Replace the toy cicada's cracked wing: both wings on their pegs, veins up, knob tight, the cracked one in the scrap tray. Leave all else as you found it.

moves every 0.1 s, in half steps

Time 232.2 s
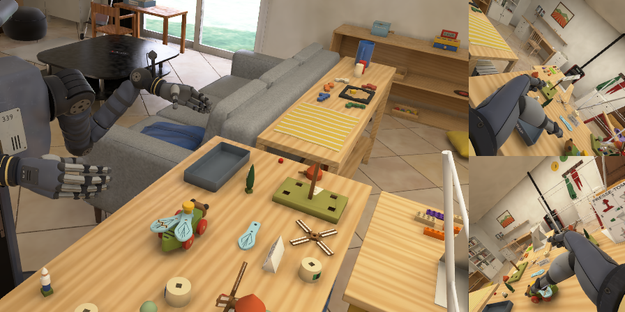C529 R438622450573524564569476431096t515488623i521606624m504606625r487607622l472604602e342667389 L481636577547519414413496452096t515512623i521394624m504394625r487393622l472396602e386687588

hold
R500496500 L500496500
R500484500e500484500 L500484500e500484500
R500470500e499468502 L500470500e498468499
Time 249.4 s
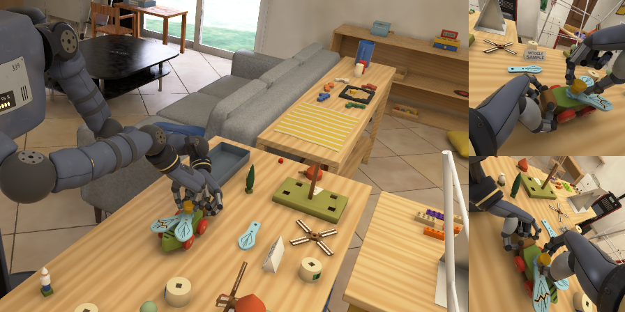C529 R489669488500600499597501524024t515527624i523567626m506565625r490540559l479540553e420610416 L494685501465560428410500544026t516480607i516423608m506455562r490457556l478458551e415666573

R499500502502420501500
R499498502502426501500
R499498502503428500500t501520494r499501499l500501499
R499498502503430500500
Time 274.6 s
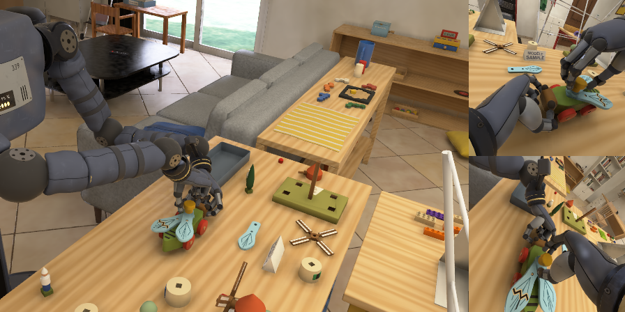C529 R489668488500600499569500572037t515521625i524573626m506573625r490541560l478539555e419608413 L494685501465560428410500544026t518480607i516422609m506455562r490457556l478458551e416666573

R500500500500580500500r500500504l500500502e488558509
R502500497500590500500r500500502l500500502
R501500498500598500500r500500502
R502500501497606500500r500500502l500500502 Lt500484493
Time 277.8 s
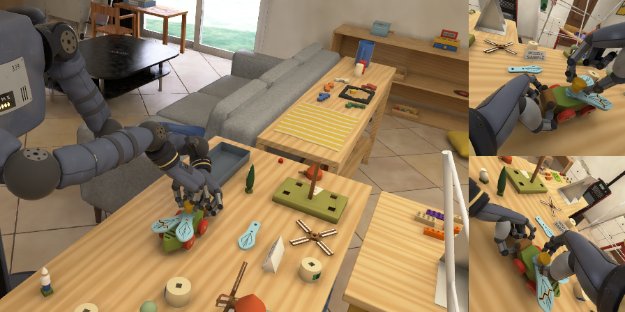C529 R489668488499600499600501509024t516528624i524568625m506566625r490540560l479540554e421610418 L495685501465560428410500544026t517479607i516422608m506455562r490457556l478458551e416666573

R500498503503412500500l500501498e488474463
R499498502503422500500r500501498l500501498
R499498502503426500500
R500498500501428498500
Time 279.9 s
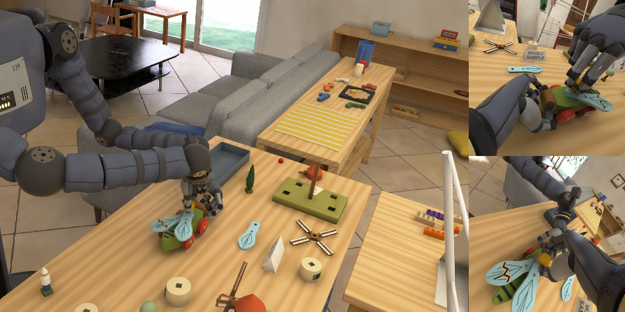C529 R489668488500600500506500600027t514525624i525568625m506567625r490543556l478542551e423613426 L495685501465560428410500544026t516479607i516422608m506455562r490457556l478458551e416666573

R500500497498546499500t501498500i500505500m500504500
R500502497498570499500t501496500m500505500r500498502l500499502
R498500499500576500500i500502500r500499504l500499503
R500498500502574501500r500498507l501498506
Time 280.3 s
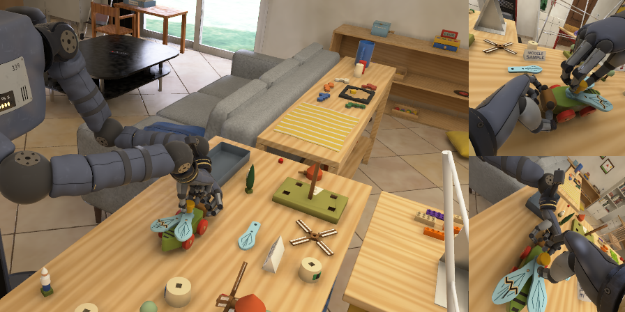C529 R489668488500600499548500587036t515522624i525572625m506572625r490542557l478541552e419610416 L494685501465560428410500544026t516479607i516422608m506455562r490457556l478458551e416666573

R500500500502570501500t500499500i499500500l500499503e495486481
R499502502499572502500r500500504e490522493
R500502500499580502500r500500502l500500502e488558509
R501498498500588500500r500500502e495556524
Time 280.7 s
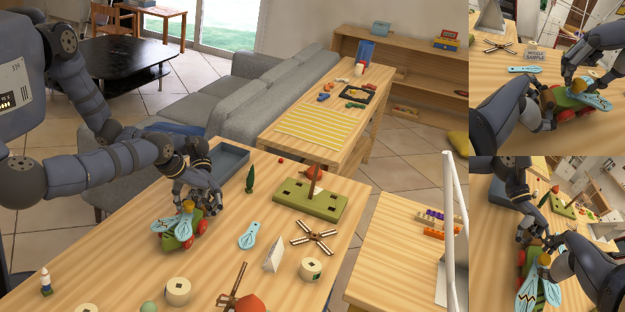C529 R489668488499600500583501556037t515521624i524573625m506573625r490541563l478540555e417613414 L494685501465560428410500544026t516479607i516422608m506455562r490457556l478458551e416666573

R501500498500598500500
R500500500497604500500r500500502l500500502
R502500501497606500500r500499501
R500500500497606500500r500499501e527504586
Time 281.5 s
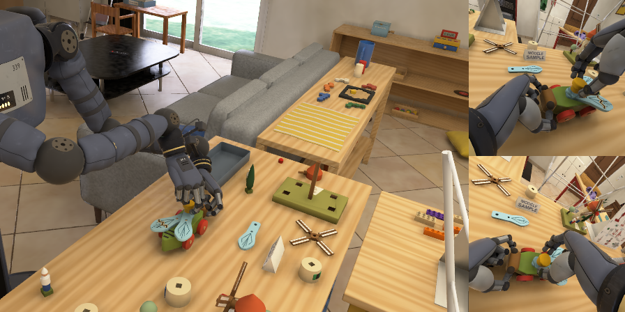C529 R489668488501600500564500423037t515521624i524573625m506573625r490540566l479539560e425615442 L495685501465560428410500544026t516479607i516422608m506455562r490457556l478458551e416666573

R498500499499504502500
hold
hold
R500500500
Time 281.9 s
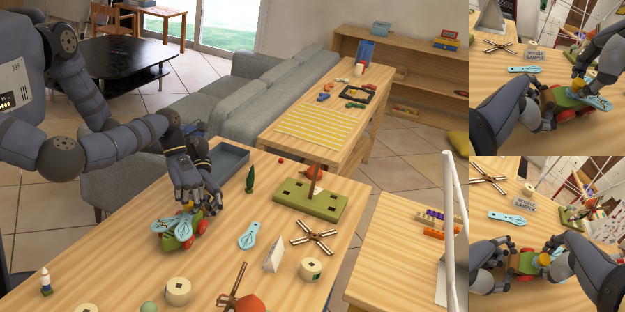C529 R489668488500600500562500422037t515521624i524573625m506573625r490540566l479539560e426615443 L495685501465560428410500544026t516479607i516422608m506455562r490457556l478458551e416666573

hold
hold
Rt500504500i500496500m500496500
R499498502t500505500m500495500
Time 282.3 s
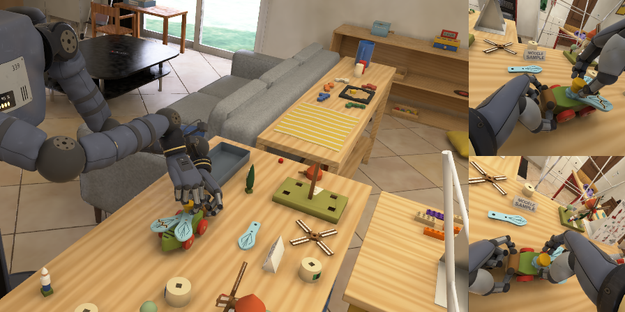C529 R489668488500600500562500422035t515522624i524572625m506572625r490540566l479539560e426615443 L495685501465560428410500544026t516479607i516422608m506455562r490457556l478458551e416666573

Rt500505500i500496500m500495500
R499500502t500505500i500496500m500495500
R500500500500498500500t500499500i500496500m500495500
R498500499500496500500t500499500i500495500m500498500
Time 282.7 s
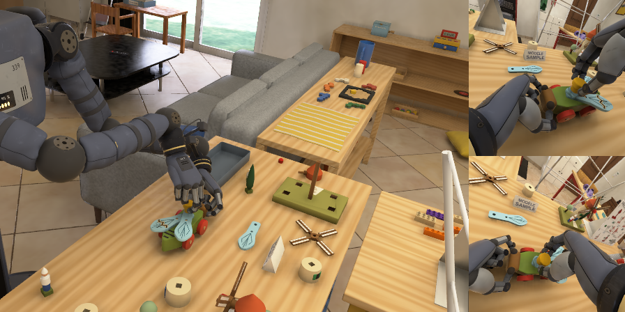C529 R489668488500600500563500422027t515525625i524567625m506567626r490540566l479539560e426615443 L495685501465560428410500544026t516479607i516422608m506455562r490457556l478458551e416666573

R498500499500492500500t500508498i500498499m500497498
R499500502500480500500t501517495i499495498m500495497r500500497l500500497
R499500502500446500500t501519495i499493498m500492497l501500497
R501500498503410500500i499491498r500500497e487486412
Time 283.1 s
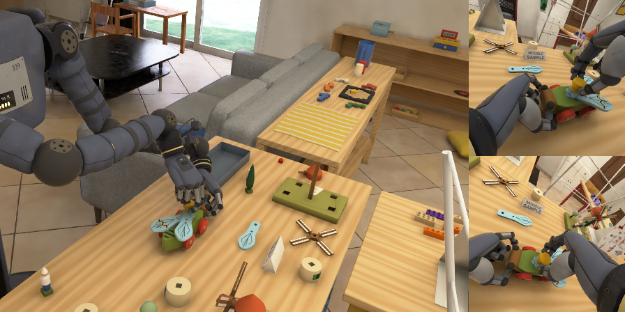C529 R489668489500600500572500431025t515527624i524567625m506566625r490540564l479539558e425615437 L495685501465560428410500544026t516479607i516422608m506455562r490457556l478458551e416666573

R500498497503394500500t501516496r500500497l501501498
R500498497503394500500t501517495m500492497r500500497l500500498e477482412
R500494500501418498500t501519494i498490497m500491496r500500497l500500498
R500490503501442498500r500500497l500500498
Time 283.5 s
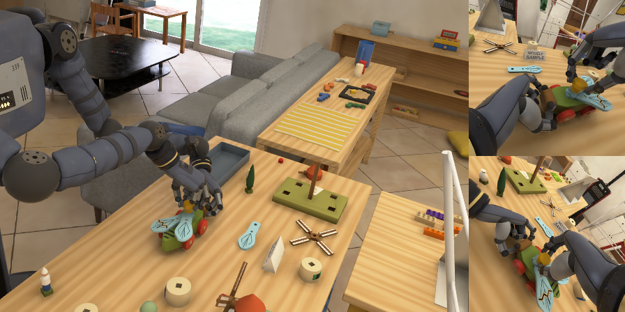C529 R489668488500600500600500504024t515527624i524567625m506566625r490540561l479539555e420612419 L495685501465560428410500544026t516479607i516422608m506455562r490457556l478458551e416666573

R500490503502438501500t501518495l500501498
R499494502502424501500e490480470
R498494499501420498500r500501498l500501498e495472476
R498498499501424498500
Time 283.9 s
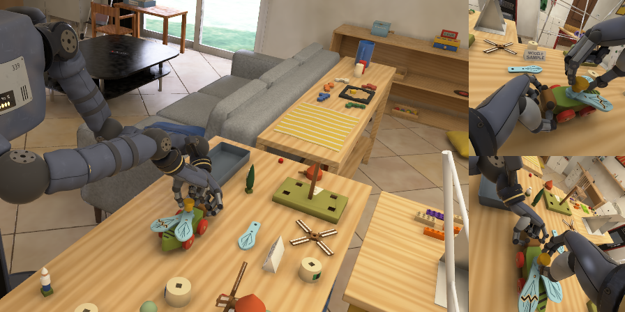C529 R489667488500600500584500554024t515527624i524566625m506566625r490540558l479541553e419607413 L494685501465560428410500544026t516479607i516422608m506455562r490457556l478458551e416666573

R500498500502428501500
R500500500502430501500m500492497r499501499l500501499
R500500500501428498500
R499500502501422498500
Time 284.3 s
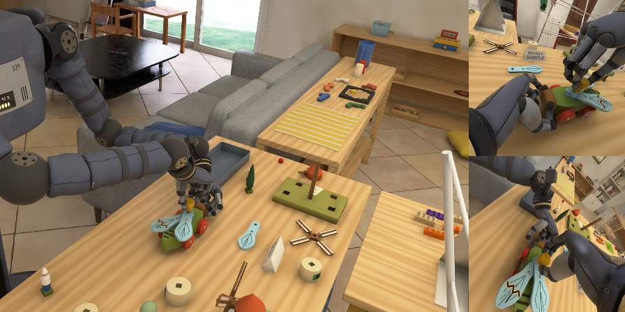C529 R489666488500600500546500589024t515527624i524566625m506566625r490541557l478542551e419611416 L494685501465560428410500544026t516479607i516422608m506455562r490457556l478458551e416666573

R499500502500416500500r500502499
R499500502501436498500
R499500502501470498500
R497500500500492500500
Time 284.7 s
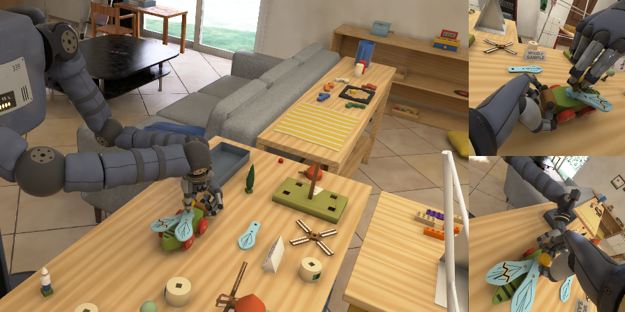C529 R489667488500600500504500600024t515527624i524566625m506565625r490543556l478542551e423613426 L495685501465560428410500544026t516479607i516422608m506455562r490457556l478458551e416666573

hold
Rt503519494
hold
hold
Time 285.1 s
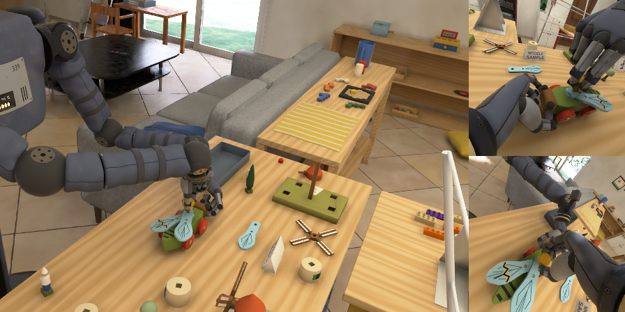C529 R489667488500600500503500600024t515527624i524566625m506565625r490543556l478542551e423613427 L495685501465560428410500544026t516479607i516422608m506455562r490457556l478458551e416666573

hold
R496480495e499486489 Lt501486494i503518494
R490462487500504497500e494476465 Lt500493498i501509498
R473466459500514490500 Lt500501500i500500501
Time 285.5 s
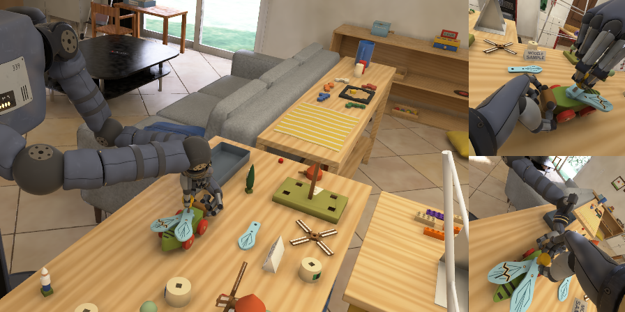C529 R488662487501600500504500600024t515527624i524566625m506565625r490543556l478542551e422610423 L495685501465560428410500544026t516480607i516422609m506455562r490457556l478458551e416666573

R454482435504522485500 Lt500502500i500498503
R442488418506526482500 Lt499503500i499497506
R438488417505528481500 Lt498503500i499496507
R435488420503528480500e404490392 Lt498508505m500501504r500502502l500501501
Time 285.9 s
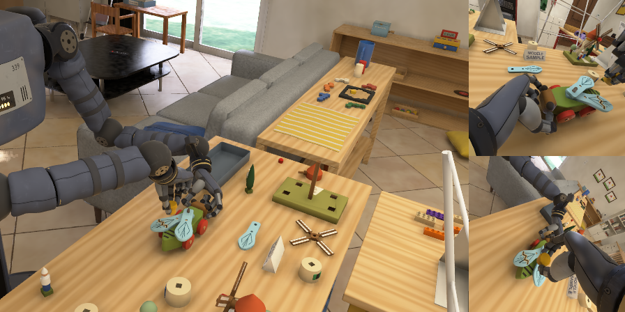C529 R477659471514599501523496597024t515527624i524566625m506565625r490543556l478542551e407611397 L495685501465560428410500544031t515483607i515418615m506455562r490457556l478458551e416666573

R437490421503528480500e399488405 L502498504t500506505i500500499m500502507r500501504l501502505
R438490420505528481500e394490419 L508486516t501503504i501502497m500502508l500501504
R438490420505528481500e389490431 L514470531503500500500t501500501i500501497m500500506r500501506l501502504
R438490423503528482500 L516456532510496497500m500499505l501502503
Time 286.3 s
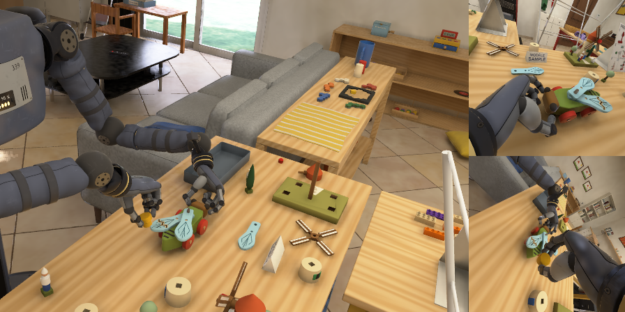C529 R464656454530595499542487590024t515527624i524566625m506565625r490543556l478542551e383608378 L496682504465560428410500544035t515488612i515419613m506457571r490459561l478460555e417665575

R442490428503526482500 L512450524516492495500r500501505l501501503
R455490440503520487500 L504448508526490492500r500500502
R467494457502514491500 L496452492532488491500m500500501r500500502l500500502
R484500478 L491464478533486493500
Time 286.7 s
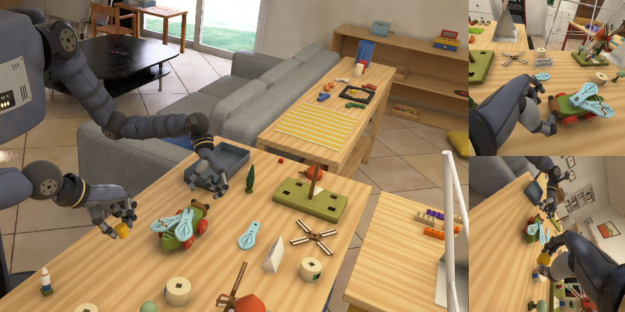C529 R454654441539592496554480582024t515527624i524566625m506565625r490543556l478542551e363607371 L497671507473574438407497537036t515488612i515418613m506456574r490460565l479461558e420662580

L487474467533486493500l500500501
R501500498500500500500 L486482459534486491500
R500500500 L482488454534486491500
L480492450534486491500
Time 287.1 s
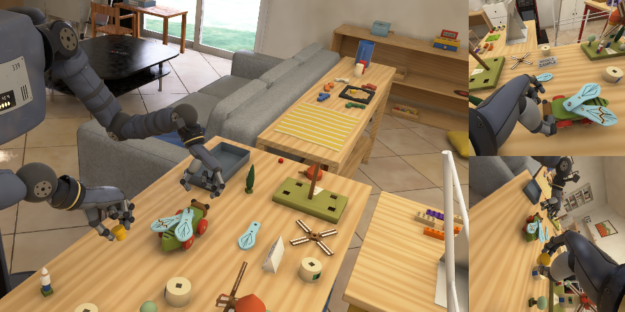C529 R454654440540592496554480582024t515527624i524566625m506565625r490543556l478542551e362606371 L495668500483587454404495527036t515488612i515418613m506456574r490460566l479461559e425661574

L479496449534486491500
L482500448534488491500
L482502448534488491500
L482506454533486493500
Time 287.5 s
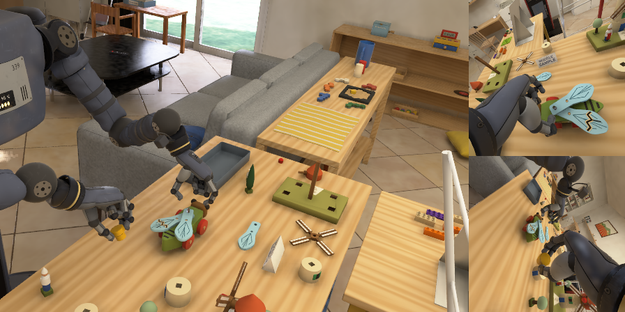C529 R454654440540592496554480582024t515527624i524566625m506565625r490543556l478542551e362606371 L491668490493597477401496516036t515488612i515418613m506456574r490460566l479461559e431659562

L483510459532486491500e524486445
L489514471526490492500e524484465
L497514485518494496500e519486482
L499510494510496497500e509490492
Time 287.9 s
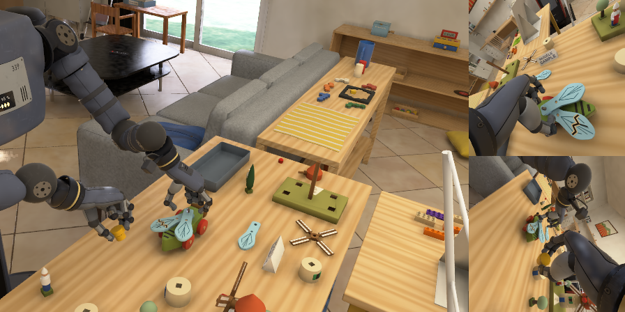C529 R454655440540592496554480582024t515527624i524566625m506565625r490543556l478542551e362607371 L489671483500600499400500506036t515488612i515418613m506456574r490460566l479461559e435656553

hold
hold
hold
L500510503499500502500t501496495i501504494
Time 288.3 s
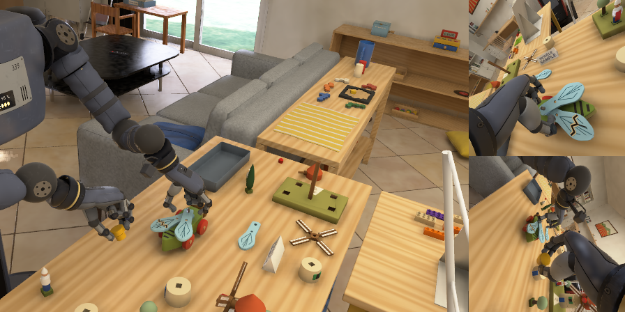C529 R454654440540592496554480582024t515527624i524566625m506565625r490543556l478542551e362607371 L488671483500600501400500505036t515488612i515418613m506456574r490460566l479461559e436655553

L502518504t501493497i501505498
L502522501499502502500t500495499i501505499m500500499r500500499l500500499
L500522500t500498498i500502498m500500501r500500501l501500500
L499522502t500498497m500500501r500500501
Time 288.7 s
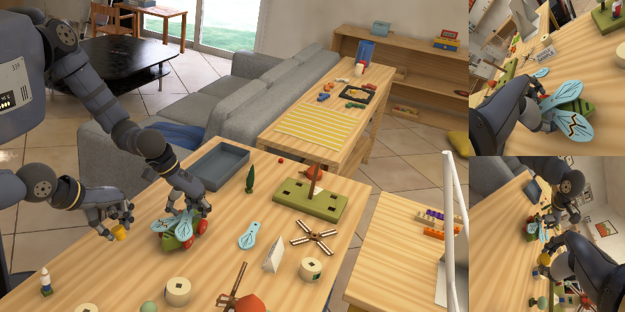C529 R454654440540592496554480582024t515527624i524566625m506565625r490543556l478542551e362607371 L489676483499600500400499506027t516482609i516424610m506456574r490460566l479461559e434657554

L500520500i500501498m500500501l500500501
L500512500t501496499i501504500
Lt501495499i501507498m500500498r500500498l500499499
Rt501519494i499491497m499493498 Lt501488497i502513495m500500497r500500497l501500497
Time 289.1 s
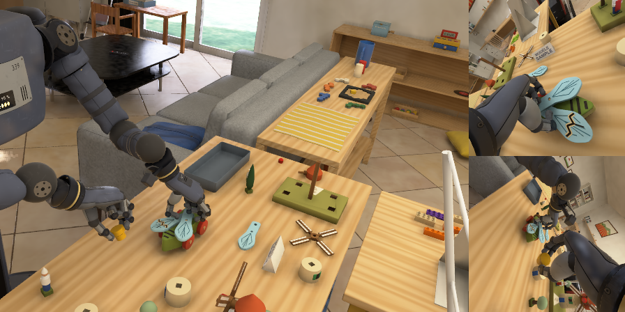C529 R454654440540592496554480582024t515527624i524566625m506565625r490543556l478542551e362607371 L489678483499600500400499506023t516480606i517427608m506456575r490460567l478461560e433657554

Lt502484496i503515494m500500497r500500497l501500497
Lt501490498i501508498m500500497r500500497l501500497
L500502500i501507499m500500497r500500497
Lt501493498m500500497r500500497l501500498
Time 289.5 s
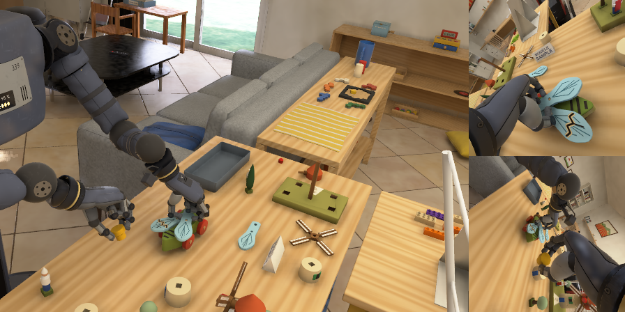C529 R454654440540592496554480582024t515528624i524567625m505566625r490543556l478542551e362607371 L489678483499600500400499506012t517472605i518434606m506456570r490460562l479461556e433658554

L502504501t501491497i501509497m500500497r500500497l500500498
Lt501490497i501510497m500500497l500500498
Lt501489496i502511496m500500497r500499497l500500498
hold
